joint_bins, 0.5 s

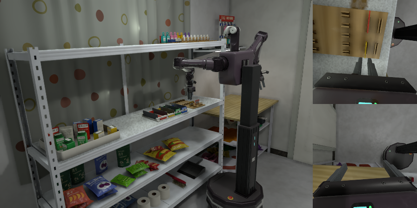R joints 9 136 -75 119 -37 14 78, 73 -591 126, -29 -9 -95, -20 98 -4, 110. L joints 96 39 -109 109 -72 -2 69, 433 142 92, 1 -1 -100, -100 0 -1, 16. Torso joints 940. Base. Camera -1055 1798 633, 74 -62 -26, -65 -76 -5

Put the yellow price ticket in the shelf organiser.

128 128 128 129 128 128 128 255 124 108 126 117 128 129 138 36 128 128 128 128
